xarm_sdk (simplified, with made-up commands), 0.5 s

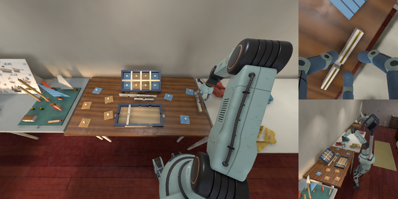R 418 -334 56, 1 1 -100, -31 -95 -1, 37, tips 0 -27 147, 23 14 146, -23 13 147. Base. Camera 43 193 713, 56 -14 -82, -24 -97 0
arm.set_servo_cartesian([417.9, -333.6, 55.7, -179.5, -0.1, -18.3])
arm.set_gripper_position(221)
arm.move_thumb(0.0, -26.8, 146.9)
arm.move_index(22.7, 13.5, 146.3)
arm.move_middle(-22.6, 12.9, 146.5)
base.move(0.0, 0.0, 0.0)

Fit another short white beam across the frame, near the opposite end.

arm.set_servo_cartesian([412.4, -330.9, 33.2, -180.0, -0.2, -18.8])
arm.set_gripper_position(205)
arm.move_thumb(0.0, -23.4, 146.9)
arm.move_index(20.7, 12.0, 146.3)
arm.move_middle(-20.2, 11.4, 146.5)
